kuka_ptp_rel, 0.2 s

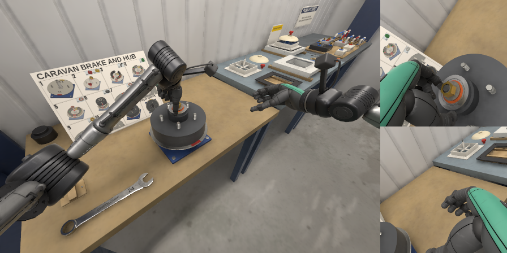R joints 36 75 -29 119 62 -36 86, 560 -218 209, 31 75 -58, 92 -39 -1, 75, tips 15 2 125, 21 91 125, 4 92 126, -12 92 122, -28 93 108. L joints 65 16 -46 100 20 -105 53, 569 54 179, 2 3 -100, -99 -14 -2, 26, tips 15 -19 124, 13 -77 125, 7 -44 74, -10 -40 66, -22 -39 59. Torso joints 229. Base. Head 0 36. Camera 149 3 484, 72 0 -69, 0 -100 0

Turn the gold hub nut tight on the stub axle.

R: PTP_REL {A1 -0.06, A2 0.01, A3 0.08, A4 0.64, A5 -0.85, A6 -0.33, A7 0.84}
L: PTP_REL {A1 0.42, A2 -0.98, A3 -1.50, A4 0.41, A5 -0.04, A6 -0.71, A7 1.92}
L: GRIP(27.1)
L: SET_index({index_x 0.6, index_y -1.8, index_z 0.3})
SET_base({forward 0.6, left -0.2, turn_left -0.11})
